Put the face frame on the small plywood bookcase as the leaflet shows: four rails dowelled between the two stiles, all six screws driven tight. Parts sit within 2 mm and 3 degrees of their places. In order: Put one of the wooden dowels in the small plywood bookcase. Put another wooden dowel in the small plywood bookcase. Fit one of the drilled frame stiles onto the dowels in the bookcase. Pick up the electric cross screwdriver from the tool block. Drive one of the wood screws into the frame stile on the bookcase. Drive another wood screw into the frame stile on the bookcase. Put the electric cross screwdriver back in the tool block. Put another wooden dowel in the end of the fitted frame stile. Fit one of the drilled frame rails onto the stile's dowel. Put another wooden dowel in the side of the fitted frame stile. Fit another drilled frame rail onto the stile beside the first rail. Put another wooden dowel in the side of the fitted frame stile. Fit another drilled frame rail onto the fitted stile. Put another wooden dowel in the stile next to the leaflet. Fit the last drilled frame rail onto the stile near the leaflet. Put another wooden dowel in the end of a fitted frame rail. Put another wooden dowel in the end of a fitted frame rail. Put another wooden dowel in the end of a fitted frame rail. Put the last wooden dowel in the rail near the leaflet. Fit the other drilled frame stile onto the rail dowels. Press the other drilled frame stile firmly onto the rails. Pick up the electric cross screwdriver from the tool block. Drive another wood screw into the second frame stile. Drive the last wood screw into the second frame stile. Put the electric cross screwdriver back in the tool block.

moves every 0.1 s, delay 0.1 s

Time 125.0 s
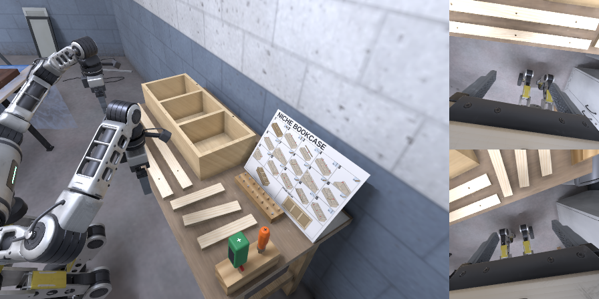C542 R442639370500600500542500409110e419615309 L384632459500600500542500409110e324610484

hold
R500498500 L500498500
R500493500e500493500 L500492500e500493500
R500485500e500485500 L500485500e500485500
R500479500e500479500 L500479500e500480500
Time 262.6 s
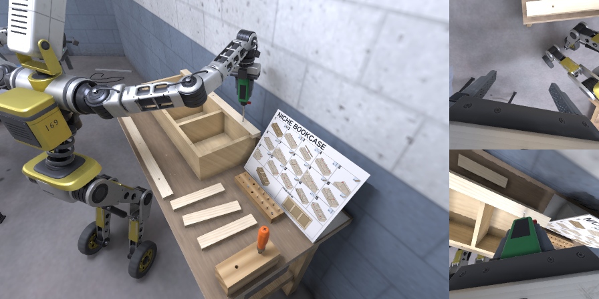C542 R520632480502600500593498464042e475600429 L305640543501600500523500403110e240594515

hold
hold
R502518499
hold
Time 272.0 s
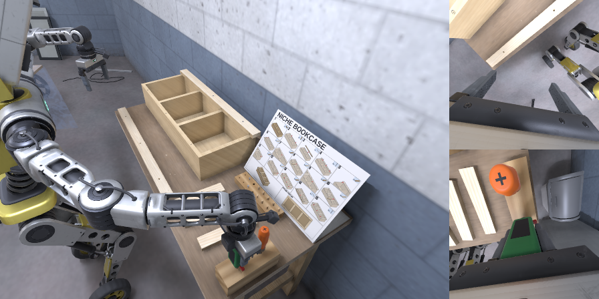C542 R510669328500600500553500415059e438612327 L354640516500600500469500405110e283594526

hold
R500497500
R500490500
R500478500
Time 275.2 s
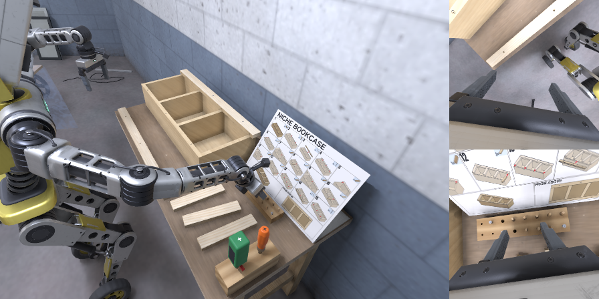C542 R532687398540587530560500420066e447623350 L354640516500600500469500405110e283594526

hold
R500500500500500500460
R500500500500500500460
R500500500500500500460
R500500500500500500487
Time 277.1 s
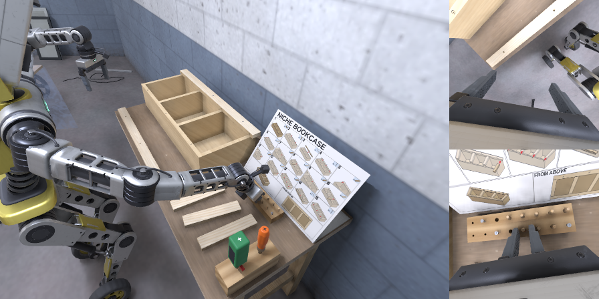C542 R532695398540587530560500420020e447627353 L354640516500600500469500405110e283594526

hold
hold
R500500500500500500480
hold
hold
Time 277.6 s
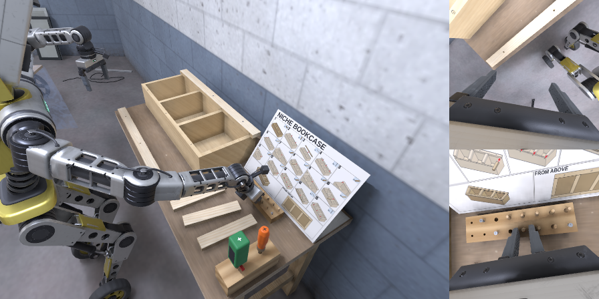C542 R532695398540587530560500420008e447627353 L354640516500600500469500405110e283594526

hold
R500498500
R500494500
R500487499
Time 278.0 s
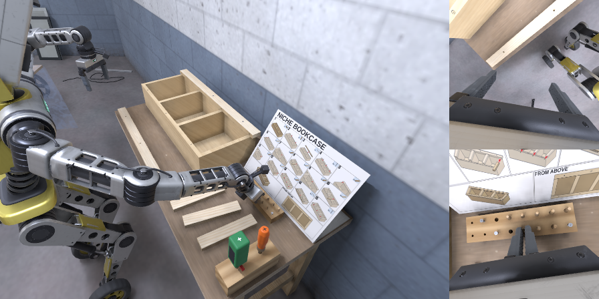C542 R532695398540587530560500420006e447627353 L354640516500600500469500405110e283594526

R500480499
R500474501499499499500
R498471504497496498500
R496470507493491494500e501482492
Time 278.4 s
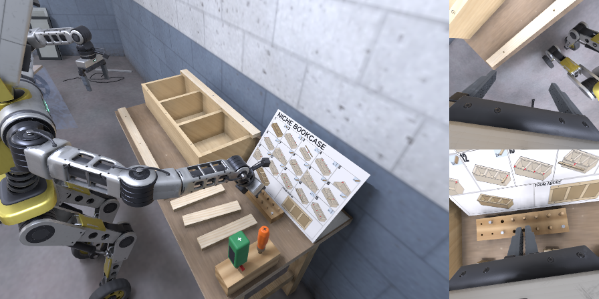C542 R532685398541586529561498421006e447623350 L354640516500600500469500405110e283594526

R493470512487485489500
R490469516483480486500
R489469519480477485500
R488471521477477485500
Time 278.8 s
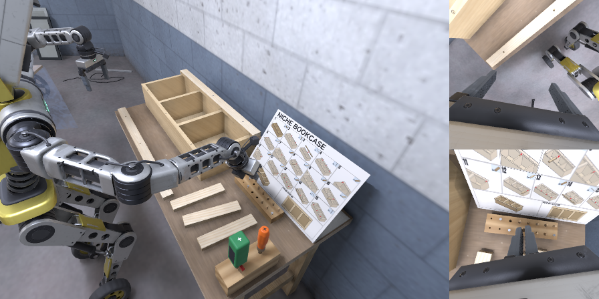C542 R528672404549584523576472442006e447615346 L354640516500600500469500405110e283594526

R487477524476477486500
R485484527475477487500
R483492529474478488500
R481496532474478489500
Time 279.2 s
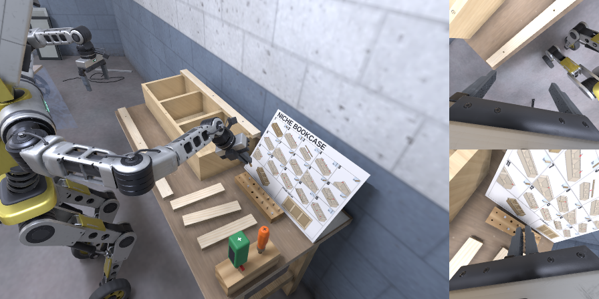C542 R522663415561579512579441487006e448611348 L354640516500600500469500405110e283594526

R481498533473479490500e506492529
R480499533472480490500e505491532
R480499533471480491500e504491537
R480499533470481493500
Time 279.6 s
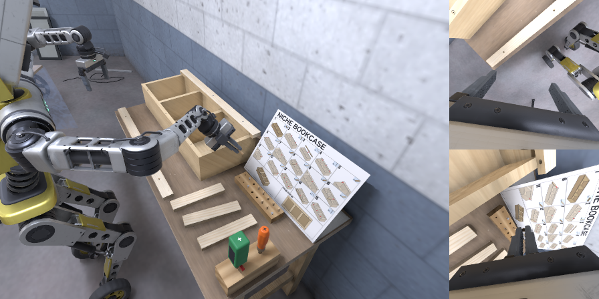C542 R513662429571571501565434538006e450608360 L354640516500600500469500405110e283594526

R480498532470483494500
R480499532469483494500
R480500532468484495500
R481502532468485496500
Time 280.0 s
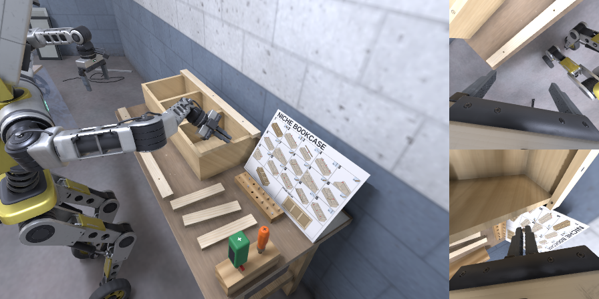C542 R504661443578561490543457579006e450605379 L354640516500600500469500405110e283594526

R481504531469486497500
R484504526474489498500
R488502518482492499500e488499530
R493501510490496499500e492498516
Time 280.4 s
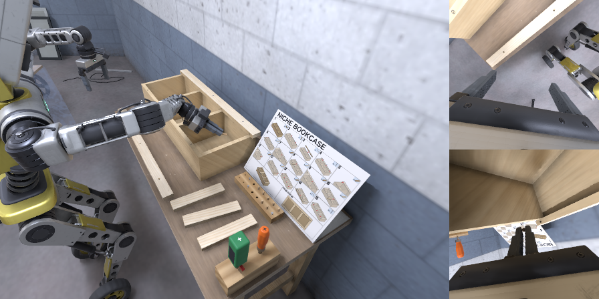C542 R496663456584551481525497597006e443605401 L354640516500600500469500405110e283594526

R498500504496499500500
hold
hold
hold
B500500503
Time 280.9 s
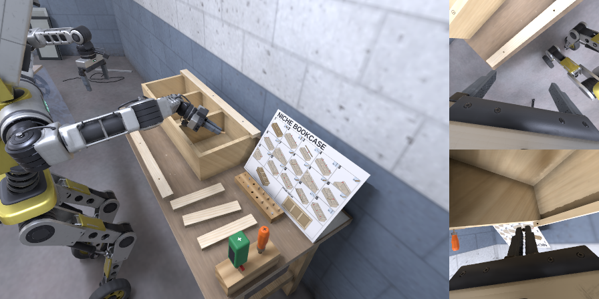C542 R496663457584550479524500597006e442605403 L354640516500600500469500405110e283594526

B500500512
B500500526
R499499501 L499500500 B500500539
R499499502500499500500 B500500550
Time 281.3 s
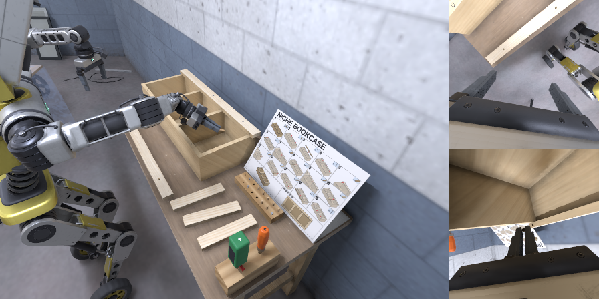C542 R494663463585550483520500598006e442605407 L349640516500600500472500404110e278594524

L499500500 B500500559
B500500566
R499500500 B500500572
L499500500 B500500574
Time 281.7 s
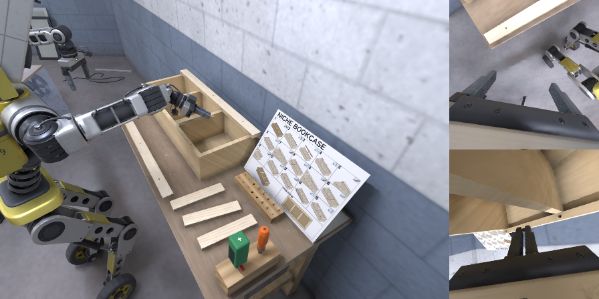C542 R481663491586550499502500600006e440605426 L330640517500600500489500401110e258595512

B500500574
B500500571
B500500566
B500500559
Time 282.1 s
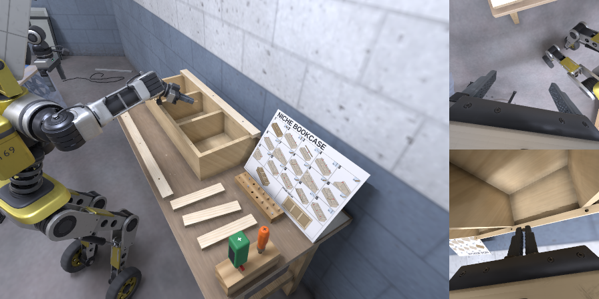C542 R455663525584550520477500597006e431605455 L302640513501600500514500401110e232595488

B500500550
L501500500 B500500538
R501500500 B500500525
L501500501 B500500512
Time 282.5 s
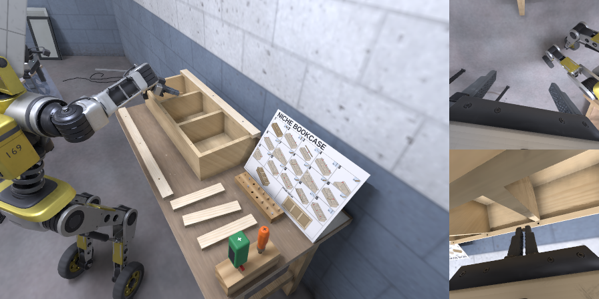C542 R439663540581550531464500593006e425605465 L288640508501600500527500404110e224595477

R502500499 L501500501 B505500506
B517500510
B532501519
L500501502 B545501527
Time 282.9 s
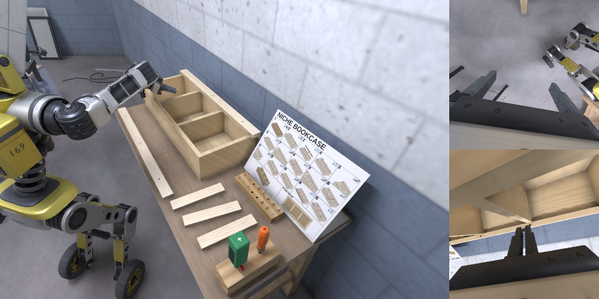C542 R435662548579550535460500592006e425605476 L286639511500600501531500405110e223594478

R499502502 B553501532
B557502534
B557502534
B552501531
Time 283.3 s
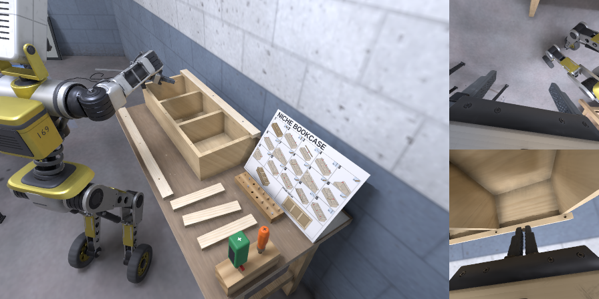C542 R428663576576550541453500588006e424605500 L283639526500600500539500408110e223594487

B543501526
B530501518
R501498498 B515500509
R501498498
